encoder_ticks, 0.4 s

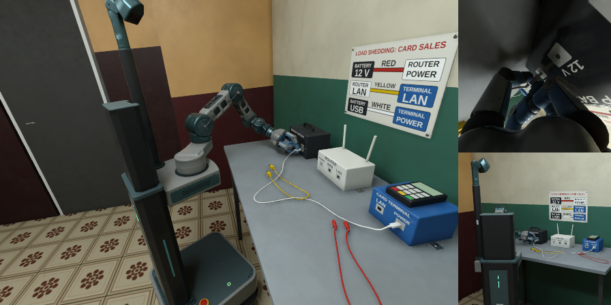R joints -41 39 54 103 64 0 67, 604 -176 53, 21 -89 -39, 4 -40 92, 1, tips 0 -17 157, -23 0 97, 0 3 150, 15 0 128. Torso joints 548. Base. Camera -264 -824 497, 51 77 -39, 81 -58 -10
1577,2493,2659,3220,2781,2046,2813,1,0,-17,157,-23,0,97,0,3,150,15,0,128,548,0,0,2048

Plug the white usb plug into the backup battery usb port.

1575,2496,2658,3226,2781,2043,2817,0,0,5,144,-23,0,99,0,-13,140,18,0,125,548,0,0,2048
